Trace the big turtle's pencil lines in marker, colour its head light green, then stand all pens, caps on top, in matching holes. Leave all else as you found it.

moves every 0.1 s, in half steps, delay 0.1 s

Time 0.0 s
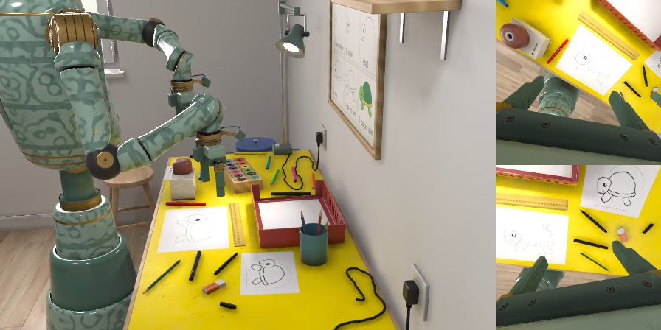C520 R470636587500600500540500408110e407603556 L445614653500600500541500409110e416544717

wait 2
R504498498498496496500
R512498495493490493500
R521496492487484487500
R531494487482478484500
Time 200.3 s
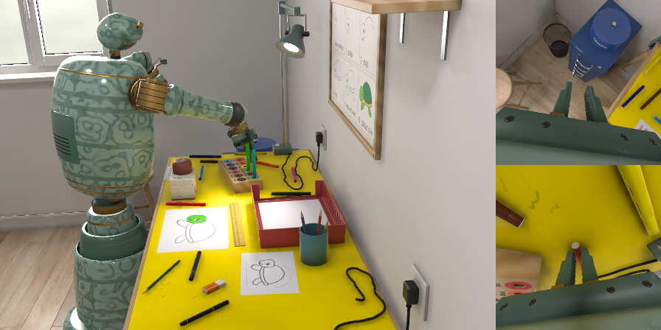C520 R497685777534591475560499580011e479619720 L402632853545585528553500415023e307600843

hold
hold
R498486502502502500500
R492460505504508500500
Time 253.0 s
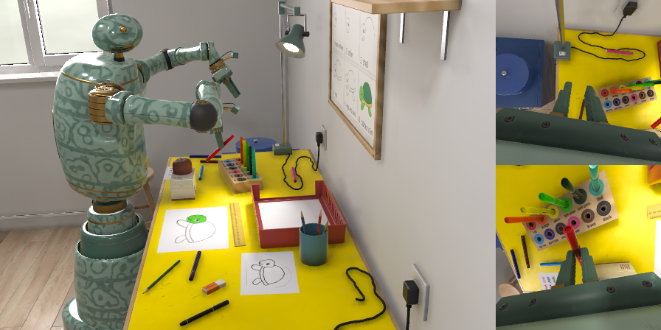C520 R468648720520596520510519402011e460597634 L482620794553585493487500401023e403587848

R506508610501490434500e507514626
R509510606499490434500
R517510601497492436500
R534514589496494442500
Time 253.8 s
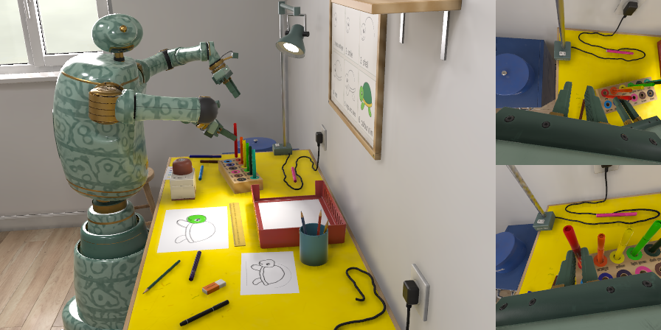C520 R481653758579557522527500404011e458604678 L482620794553585493487500401023e403587848

hold
hold
hold
R500508500
R500514500
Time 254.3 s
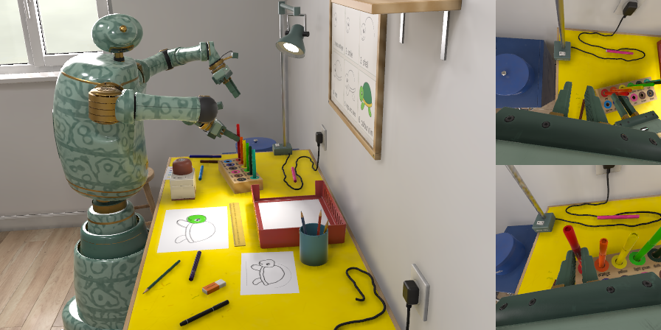C520 R483654758579557523528499404011e458604679 L482620794553585493487500401023e403587848

R498516500
R498514500
hold
hold
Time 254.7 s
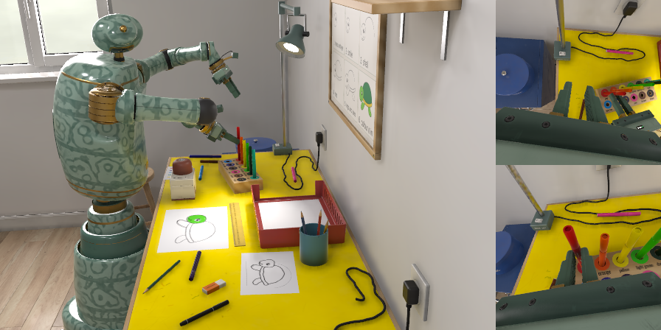C520 R483657758579556522528499404011e457606679 L482620794553585493487500401023e403587848

hold
R500514498
R500528498
R498530500
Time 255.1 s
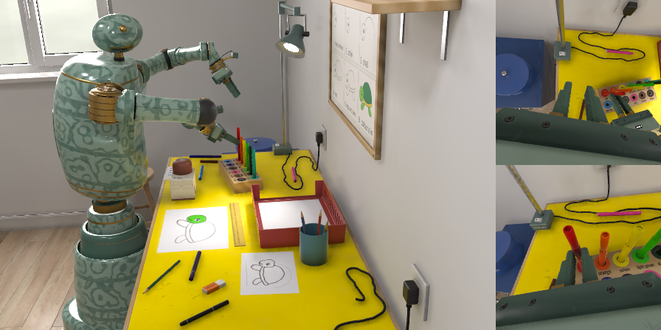C520 R483659758579557522528499404011e457607679 L482620794553585493487500401023e403587848

R498528500
R498516500
hold
hold
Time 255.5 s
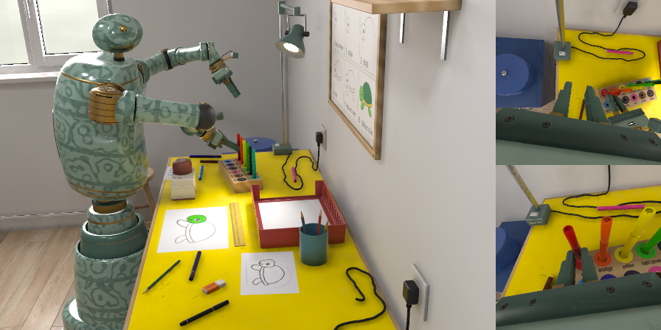C520 R483664758580556522528499404011e456610680 L482620794553585493487500401023e403587848

R500502498500500502512 L498498500500500500504
Re502494502
hold
L500500500
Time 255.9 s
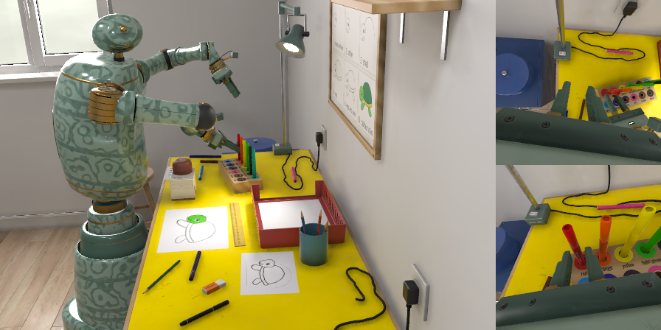C520 R483665758579557522528500404023e456610680 L482620794553585493487500401027e403587848

R496494498 L498504500500500502500
R479482494 L484522502501500514500
R464466484502502502500 L468546503505500528500
R465450457513506507500 L450574507506500542500
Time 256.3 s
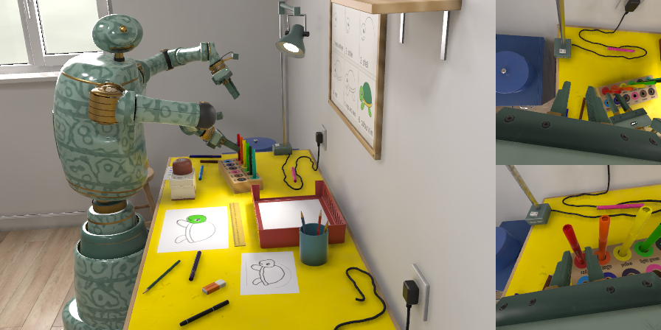C520 R481663758579557523528499404023e456609679 L481622794549587493487500401027e403588848

R475438432525512511500e524480427 L437594509508500553500
R497440416534516514500e525478399 L431600509508500559500
R520446405538518520500e519482375 L427602510509500561500
R536454402541522524500e507486360 L427602510509498561500
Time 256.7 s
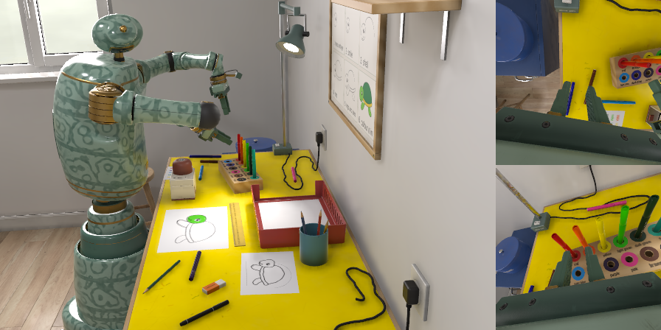C520 R476651744576559527520517404023e461606664 L468641796513599498487500401027e408590846

R544458401543524526500e492488354 L427598510511498561500
R546466403545526529500e476494354 L435588509510500553500
R548474402548528533500e461498357 L443578508506500542500
R548486400548530535500e445502365 L458560506503500524500
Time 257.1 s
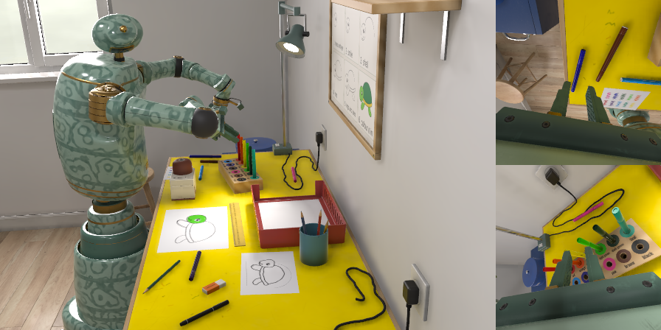C520 R484642723569564535497550414023e459603633 L453663799469595505487501401027e416596842

R546500401550532539500e435508378 L474542505501500510500
R544514405551534543500e431510397 L486522501
R546528407549536547500e433510417
R547540414548536549500e445508439
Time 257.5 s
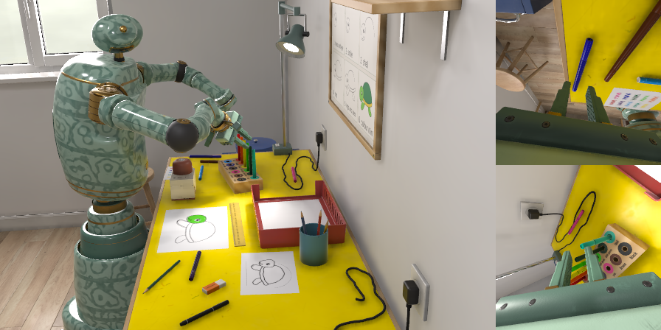C520 R495642701559568545460572443023e446604606 L446673800457590506487500401027e417600841

R548552424546536549500
R553558432542538552500
R560562437540538554500
R564566443538538554500
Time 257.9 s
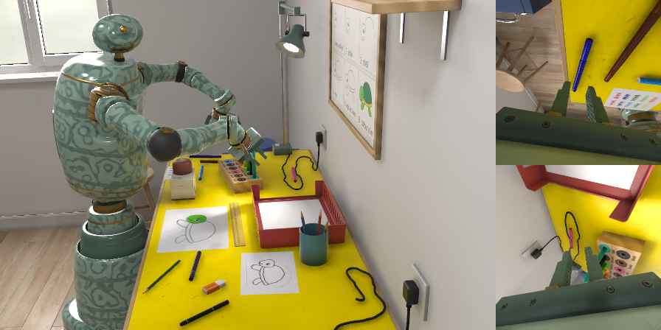C520 R506653684546570554423562485023e437607597 L446673800458591506487500401027e417600841

R569566450534536555500
R572562456530534553500
R569554464523532550500
R554540476516524538500
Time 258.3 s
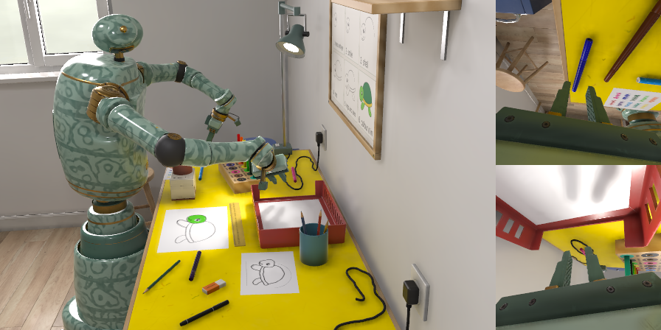C520 R522667672532571563405524521023e441613604 L446673800458591506487500401027e417600841

R537528486511516525500
R517514494505508512500
R504502498500504504500
hold
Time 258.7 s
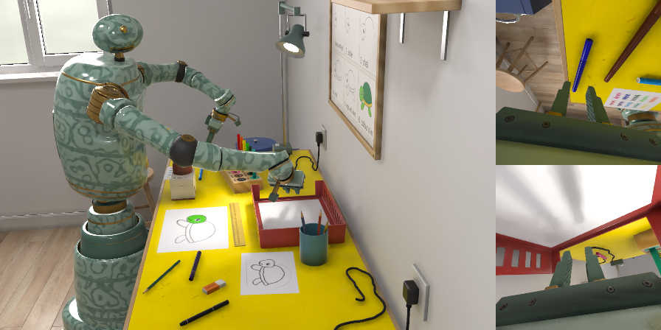C520 R531674668525570567406501535023e448618615 L446673800458591506487500401027e417600841

hold
hold
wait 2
R498498502
hold
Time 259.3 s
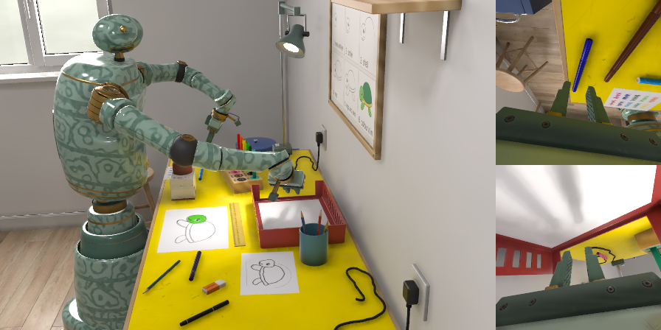C520 R531674668526571566406501535023e448617615 L446673800458591506487500401027e417600841

hold
hold
L490522501
L480546502
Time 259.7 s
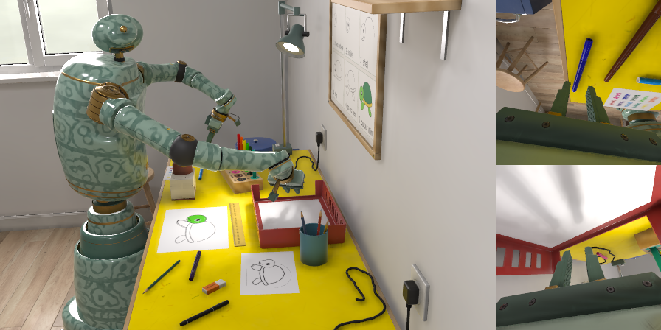C520 R530674668526571566406501535023e448617615 L446674800458591506487500401027e417600841

L474554503
L476548503
L482534502
L490520501
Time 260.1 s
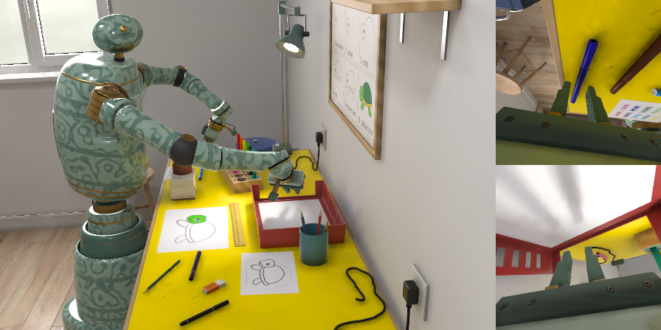C520 R530674668526571566406501535023e448617615 L441685800458590506487501401027e416605841

L496510500
hold
hold
L498498500500500500473
hold
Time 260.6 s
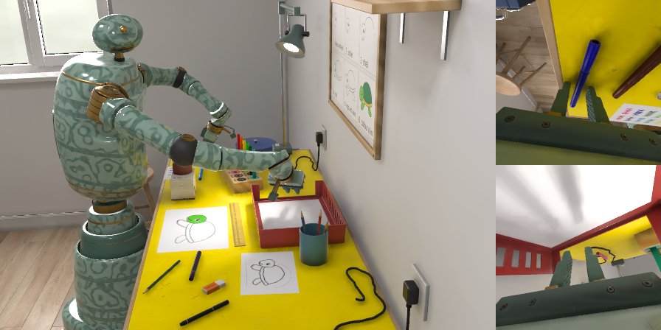C520 R530674668526571566406501535023e448617615 L440687800458591506487500401027e415606841

hold
hold
R500494500 L502494500
R498470500 L508474499
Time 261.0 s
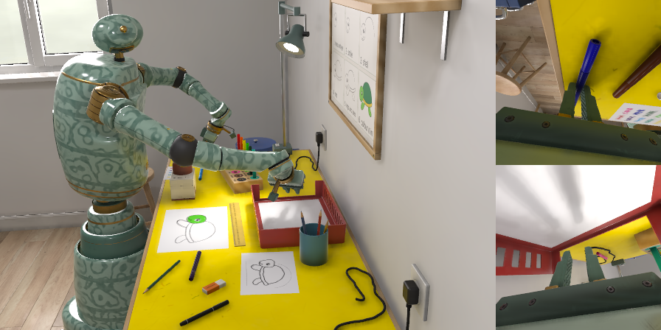C520 R530674668526571566406501535023e448617615 L440687800458590506487500401011e415606841

R498442498 L520448496500500496500
R498414498 L540420494498500480500
R500402500 L559406492494500466500
R498416500 L573402488493500452500
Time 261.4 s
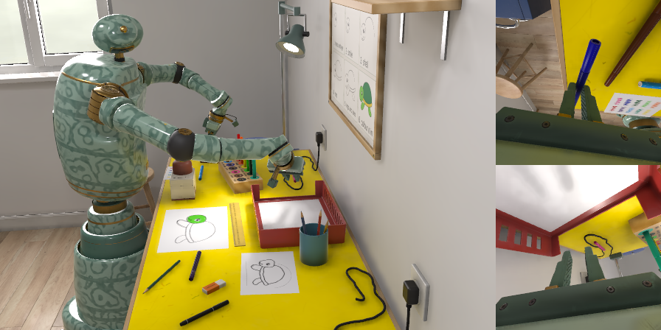C520 R530659668526571566406501535023e447612611 L447673799467594505487500401011e414601842

R498440500 L583402487492500441500
R500468500 L589400486491500435500
L587402487491500435500e465474516
L585402487491502435500
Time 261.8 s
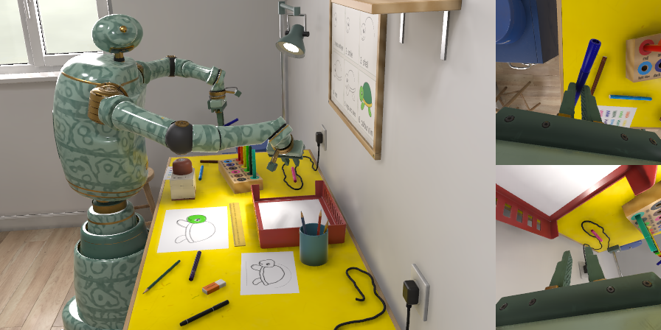C520 R530649668526571566406501535023e447605608 L466652797511599499487500401011e408594846

L577408488492502441500
L559426492493500454500
L540450494495500468500
L522474496498500482500
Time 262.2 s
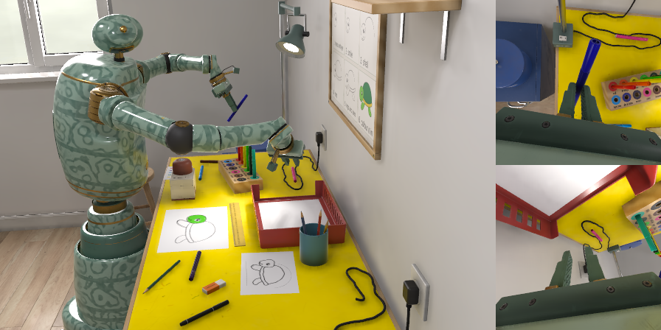C520 R530649668526571566406501535023e448606608 L481634794548587494487500401011e403591848

hold
hold
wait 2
B500500501
B500498509
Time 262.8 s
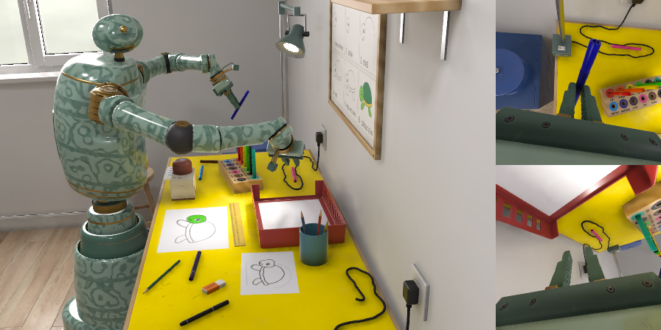C520 R530649668526571566406501535023e448606608 L482632794553585493487500401011e402591848

B499494525
B498490541
B498487554
B499485563
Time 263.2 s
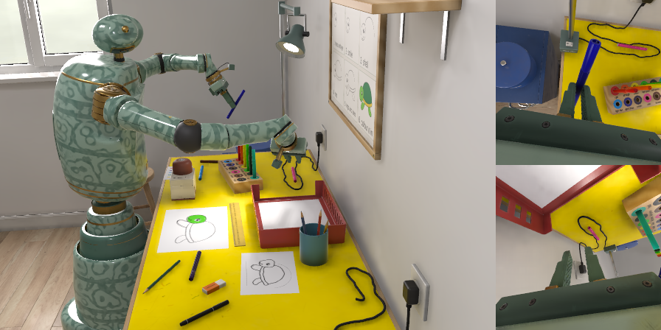C520 R533649678521570568404501529023e454606612 L476632800553585497494500400011e392591848

B499484565
B498485562
B498487553
B499490541
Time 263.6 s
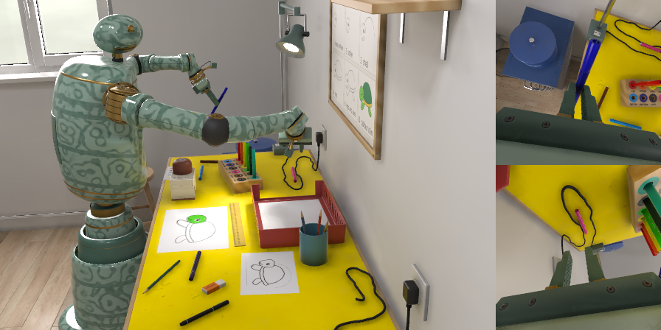C520 R536649706507571570400501509023e472606626 L457632815552585507513500401011e365591846

B499494526
hold
hold
hold
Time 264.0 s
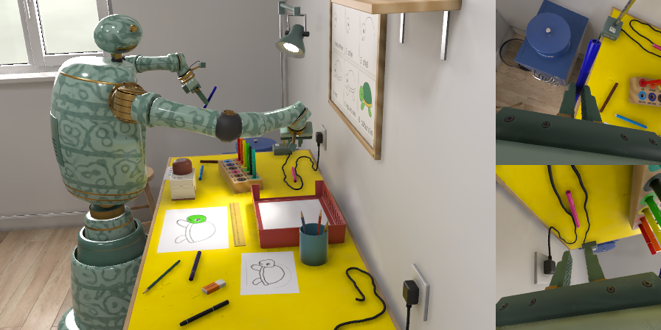C520 R536649718501571571400501501023e479606633 L447632820552585512522500402011e353591843

hold
hold
L510514481510506501500
L522532459520514500500
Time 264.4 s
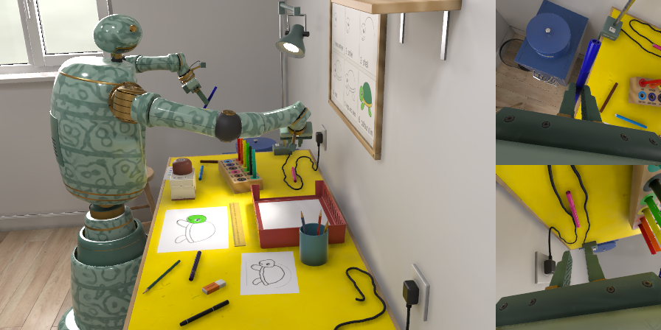C520 R536649718502571571400501501023e478606633 L448632820552585512522500402011e354591843

L533548436526520497500
L539556415527522493500
L540554401525522487500
L537550393518520482500
